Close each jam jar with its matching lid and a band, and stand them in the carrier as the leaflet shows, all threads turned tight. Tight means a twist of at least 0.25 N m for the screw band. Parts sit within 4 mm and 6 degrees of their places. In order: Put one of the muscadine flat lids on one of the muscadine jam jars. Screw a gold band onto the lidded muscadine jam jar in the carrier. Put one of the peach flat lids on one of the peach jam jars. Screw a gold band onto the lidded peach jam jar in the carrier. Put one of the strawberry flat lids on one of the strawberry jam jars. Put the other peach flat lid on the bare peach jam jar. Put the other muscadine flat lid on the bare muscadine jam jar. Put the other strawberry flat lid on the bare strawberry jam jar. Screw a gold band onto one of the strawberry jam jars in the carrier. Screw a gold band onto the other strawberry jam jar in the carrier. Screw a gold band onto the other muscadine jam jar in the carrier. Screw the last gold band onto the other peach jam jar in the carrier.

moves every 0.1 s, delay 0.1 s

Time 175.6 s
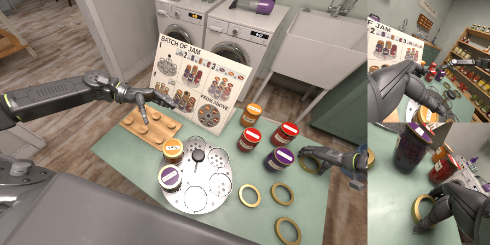C555 R621646300500600500447500585072t513495605i518579605m504580605r490579602l477581589e627560222 L481591320562535429425501434080t513511603i518415605m503411606r489410603l477415587e384564285

Ri500501500m500495500r500495500l500496502
Ri500501500m500495500r500495500l500496501
Rm500495500r500495500l500496501
Rt500508502i500497500m499500500r500499500
Rt500517503i500493501m500499500
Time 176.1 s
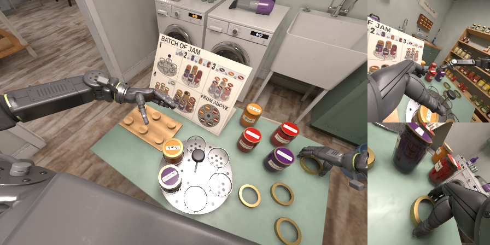C555 R621646300500600500447500585075t512491603i518581606m504574606r490572602l477575591e627560222 L481591320562535429425501434080t513511603i518415605m503411606r489410603l477415587e384564285

Rt500524503i500490500m500497499
Rt500520502i500491500m501493499r500496500
Rt499516501m500491499
R500498499
R499489499
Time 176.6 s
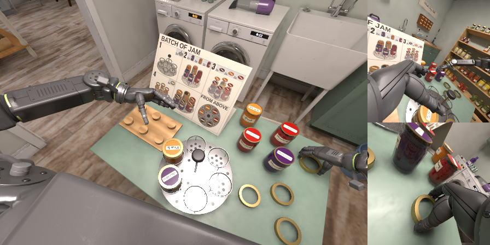C555 R621646300500600500447500585068t513497605i518576605m503577605r489573602l477574592e627560222 L481591320562535429425501434080t513511603i518415605m503411606r489410603l477415587e384564285

R499478499500499500500t499517502i499493501
R498461501500496499500
R497448503500492499500
R493436510500485500500e502480498
R487431518500479500500
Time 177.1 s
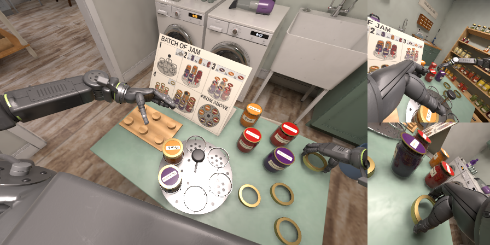C555 R621637301501600500444500583068t513496605i518576606m503576605r489573602l477574592e628557219 L481591320562535429425501434080t513511603i518415605m503411606r489410603l477415587e384564285

R479435530500470500500
R471444542500464500500t498517501m501492499
R466459550500459500500
R464473552500459500500
R466486548500462500500
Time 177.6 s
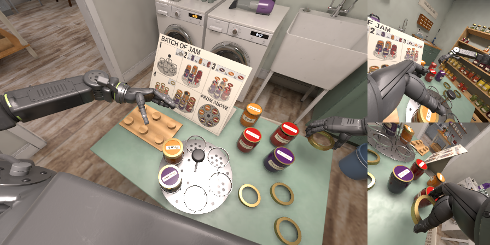C555 R612613314501600500415501552068t512496605i517576606m503576605r489573602l477574592e625551236 L481591320562535429425501434080t513511603i518415605m503411606r489410603l477415587e384564285

R470494542500467500500
R476502532500475500500
R483508523500481500500
R489509513
hold
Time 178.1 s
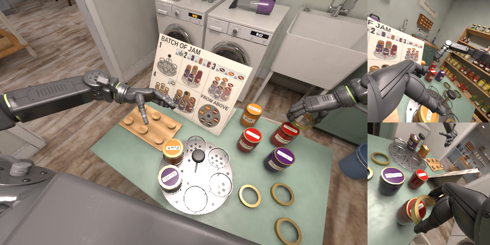C555 R603613328500600500401500516068t512496605i517576606m503576605r489573602l477574592e617554256 L481591320562535429425501434080t513511603i518415605m503411606r489410603l477415587e384564284

hold
Rt498516502r501495500
hold
hold
hold
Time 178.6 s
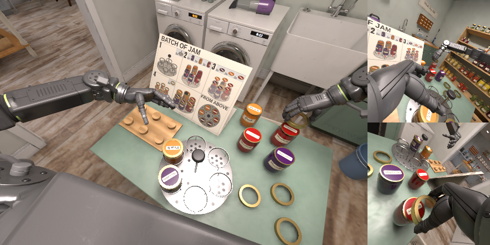C555 R602614330501600500401500514068t512496605i518576606m503576605r489572602l477574592e616554258 L481591320562535429425501434080t513511603i518415605m503411606r489410603l477415587e384564285

hold
hold
hold
hold
R501499498
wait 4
R500502495500499504500
R500505492501499507500e501506498
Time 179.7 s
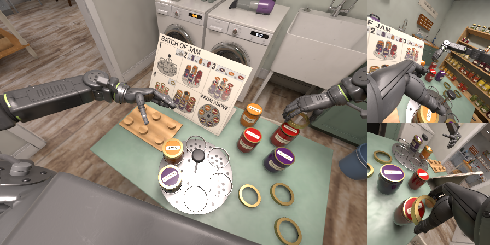C555 R602614329501600500401500514068t512496605i518576606m503576605r489572602l477574592e616554258 L481591320562535429425501434080t513511603i518415605m503411606r489410603l477415587e384564285

R499509488501499510500e502508495
R499512487502500511500
R499513489
R499514492
R499512495500500502500
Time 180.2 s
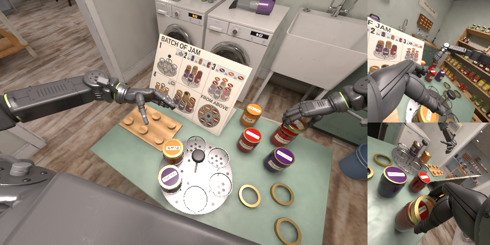C555 R601617326490599501401490513068t512496605i518576606m503576605r489572602l477574592e617557255 L481592320562535429425501434080t513511603i518415605m503411606r489410603l477415587e384564285

R499509497
R497505498
R495503499
R495501499t500516502m501493500r500496500
hold
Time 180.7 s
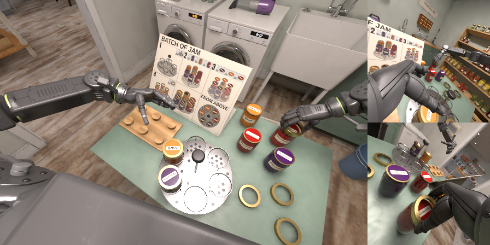C555 R601621325488599501402488513068t512496605i518576606m503576605r489572602l477574592e617560255 L481592320562535429425501434080t513511603i518415605m503411606r489410603l477415587e384564285

R498501499500500496500
R498503499499500492500
R498505499499500490500
R498506499499500490500
R499505499
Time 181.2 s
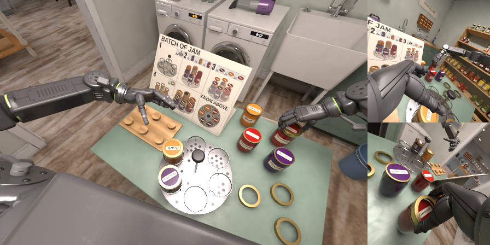C555 R600622325494600501401494513068t512496605i518576606m504576606r489572602l477574592e617559255 L481592320562535429425501434080t513511603i518415605m503411606r489410603l477415587e384564285

hold
hold
hold
hold
R501503499t500528501i499487500m500489499r501494500
R500505499500503500500t501544496i499479498m500485498r501492499
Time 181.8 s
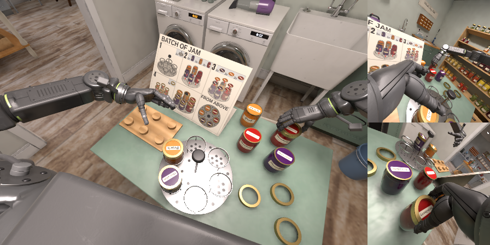C555 R600623325499600500401499513068t512496605i518576606m504576606r489572602l477574592e617558255 L481592320562535429425501434080t513511603i518415605m503411606r489410603l477415587e384564285

R500505499500515500500t501545496i499478498m500484498
R500504499500531499500t501544495e512493480
R500504500499548499500
R500504501499560499500i499478498r501491500
R500504501500564500500m501483498
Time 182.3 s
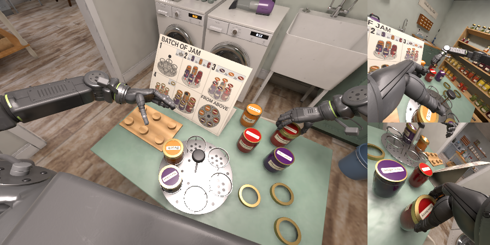C555 R600625326500600500407500536066t513498605i517576606m503577606r489573602l477574592e620557250 L481592320562534429425501434080t513511603i518415605m503411606r489410603l477415587e385564285

R500503501500562500500e510474477 Le500501501
R500503501501558500500
R500503500500554501500e502477495
R500503500500551501500e503498493
R500503500500552501500t498543495
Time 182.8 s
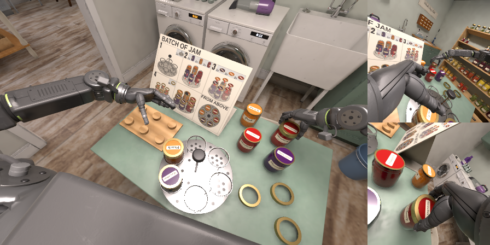C555 R600624327501600500460501592066t514498605i517576606m503577605r489572602l477574592e625547242 L482592320562535429425501434080t513511603i518415605m503411606r489410603l477415587e385564286

R501503501500559500500
R503502501501564500500
R503502501501565500500
R503499501501554500500
R502494500500536500500
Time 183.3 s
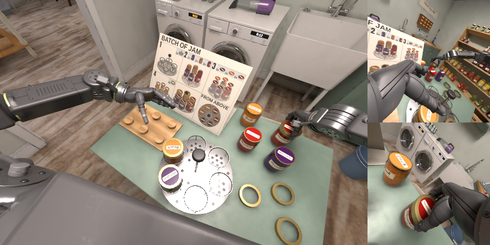C555 R600624327500600500533500594066t512498605i518576606m503577605r489573602l477574592e624552242 L481591320562535429425501434080t513511603i518415605m503411606r489410603l477415587e385563285

R501492499500513500500
R500492499500489500500
R499493498500469500500
R498495497500452500500e508489479
R498496496500443500500
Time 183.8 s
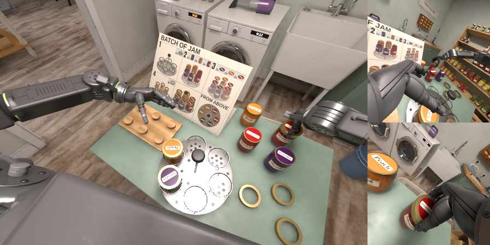C556 R600622327499600500549500587066t512498605i517576606m503577606r489573603l477574592e623553243 L481591320562535429425501434080t513511603i518415605m503411606r489410603l477415587e384563284

R498496497501440500500
R499496498501441500500
R500495499502443500500
R501495500503444500500t499542495i500477498r501491499
R500495500503445501500
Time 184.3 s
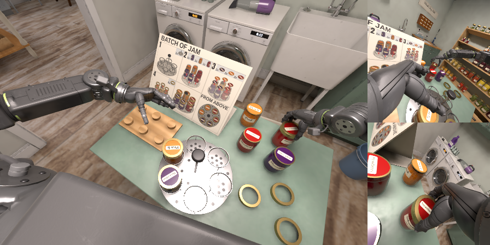C555 R600623326501600497469503595066t512498605i517576606m503577606r489573603l477574592e625550239 L481591320562535429425501434080t513511603i518415605m503411606r489410603l477415587e384563285

R499496499503447502500
R498500499502458503500
R498506499502474502500
R498508499501497501500
R499506499501519500500
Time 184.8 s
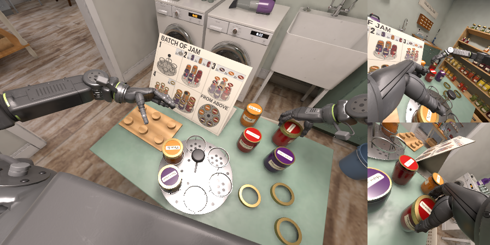C555 R600624326500600500423500564066t511498605i519575606m503577606r489573602l477574592e623556243 L481591320562535429425501434080t513511603i518415605m503411606r489410603l477415587e384563285

R499504499500536499500t501542496i498478498
R500504500499547499500
R500504501499552500500
R500503501500554501500t503542496e502491495 Le501500501
R500503500500555501500
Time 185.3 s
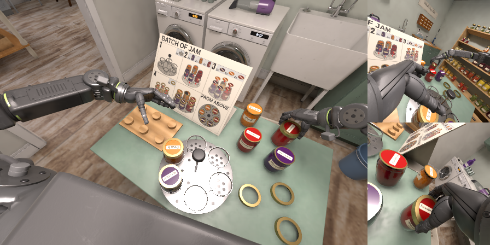C555 R600624327501600499456501590066t510497605i518575606m504576606r489573602l477574592e625552240 L481591320562535429425501434080t513511603i518415605m503411606r489410603l477415587e385563285

R500503501501558500500
R501502501501562500500
R502502502501561500500
R502501501501557500500
R502501501501541500500
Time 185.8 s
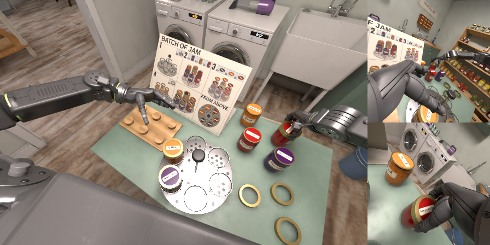C555 R600625327500600499528501596066t512497605i518575606m504576606r489572602l477574592e624555241 L481592320562535429425501434080t513511603i518415605m503411606r489410603l477415587e385563285

R501501500501525499500
hold
hold
hold
hold
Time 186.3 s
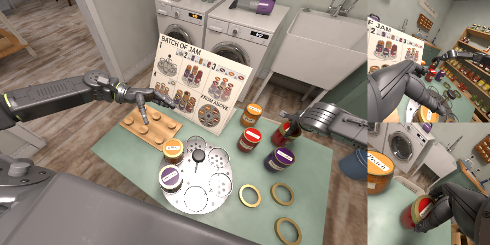C555 R601625328500600501560499580066t512497605i518575606m504576606r489572602l477574592e622557245 L481591320562534429425501434080t513511603i518415605m503411606r489410603l477415587e385563285

hold
R501499498
R501493498e500494501
R501485498500499501500
R500472499500496501500
R498459499500491501500
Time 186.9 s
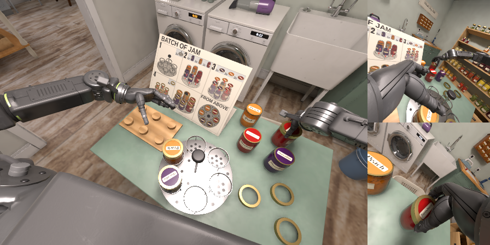C556 R601623327500600500560500580066t512497605i518575606m504576606r489572602l477574592e622556245 L481592320562534429425501434080t513511603i518415605m503411606r489410603l477415587e384563285

R495447498500483500500
R490436496500474500500
R481433494500464500500
R470435492500454500500e505476480
R460446489500447500500e503479485
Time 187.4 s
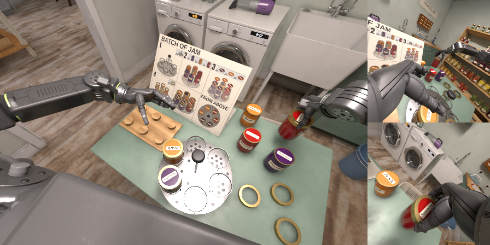C555 R597603326500600500536500593066t512497605i518575606m504576606r489572602l477574592e625549239 L481592320562534429425501434080t513511603i518415605m503411606r489410603l477415587e384563285

R453459488500443500500
R449473487501442500500
R448483486501441501500 L501500499
R447492486501441501500 L508503501500501500500
R447497485500440501500 L518508504
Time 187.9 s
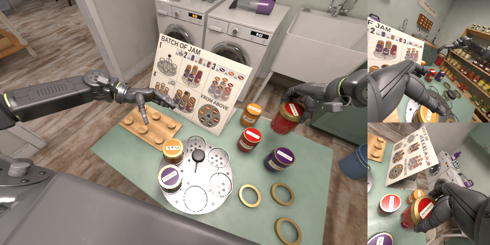C555 R580590322501600499464501593066t513497605i518575606m503576606r489572602l477574592e626544235 L482591320562535429424501434080t513511603i518415605m503411606r489410603l477415587e384563285

R446501486500441502500 L532515509500503500500
R446503486500441502500e488508536 L544521513500504500500
R446504486500441502500e483508543 L556526516500506500500
R446504486500440502500e480508546 L565529516500507500500
R446504485500440501500e475510550 L571530514500507500500
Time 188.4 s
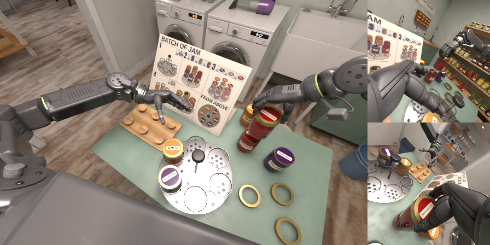C555 R558592316501600500406501534066t512497605i518575606m503576606r489572602l477574592e621547249 L498600325557534425420500439080t513511603i518415605m503411606r489410603l477415587e397578296

R446504485500441501500e469510554 L574530508501507501500
R449504485500445501500e466504552 L570525494501506501500e547522522
R453503486500450501500e464493548 L563519479501505501500e547522517
R460502488500457501500e465483541 L551511466e531516509
R466501489500464501500e467478535 L539505461e520512503
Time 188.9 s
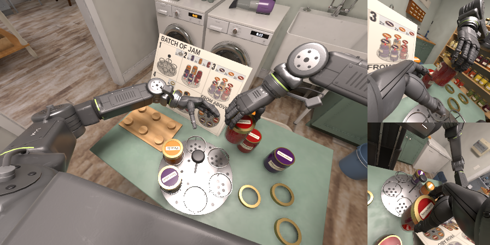C556 R541594312500600500405500470066t512497605i518575606m503576606r489572602l477574592e611548264 L521608324551534421416500446080t513511603i518415605m503411606r489410603l477415587e415587305

R474501492500472501500e471478527 L527501463
R481500493500479500500e477482520 L519499470
R488500496500487500500e484488513 L512500480i500496499
Re491493507 Li500496499
Li500496498
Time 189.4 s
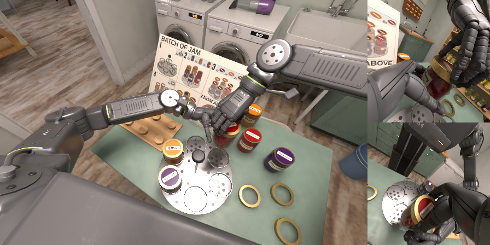C556 R532595310499600499420499440066t513497605i518575606m503576606r489572602l477574592e601541274 L531610313550534421415500447080t513511603i518413605m503411606r489410603l477415587e420590306

Li500498499
hold
hold
Lt500490502i500510502m501504500r500504499l500505503
hold
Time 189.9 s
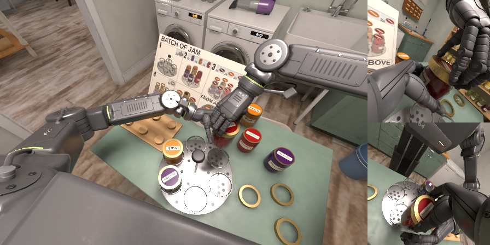C556 R532595310499600499420499439066t513497605i518575606m503576606r489572602l477574592e600540275 L531610312550534421416500446080t513511603i518410604m503411606r489410603l477415587e420590306

Lt500491501m500504500l500505502
R500499498 Lt500495500i500505500m500504500r500505500l500505502
Lt500497500i500504500m500504500r500506500l499505502
Li500499500m500504500r500506500l499505501
Lt500501500m500505500r500506500l499505500
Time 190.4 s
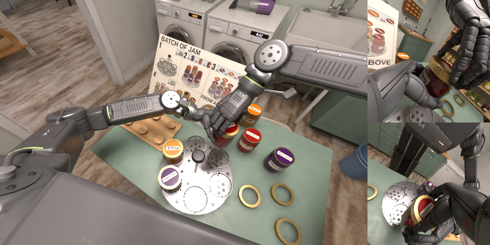C556 R532595309499600499420499439066t513497605i518575606m503576606r489572602l477574592e600540275 L531610312550534421416500446069t513501605i518421605m503418605r490419602l477425592e420590306

R500499499501502500500 Lr500506500l500503500
R500499499501514500500 Lm500505500r500506500l500498500
R499499499501529499500e515493485 Lt500492501i500503501m500501500r500501500l500495499
R499499499500546499500 Lt501473499i499513501m500505499r500503500
R499498499500558499500e523478471 Lt503456493i499522500m500510499r500506501
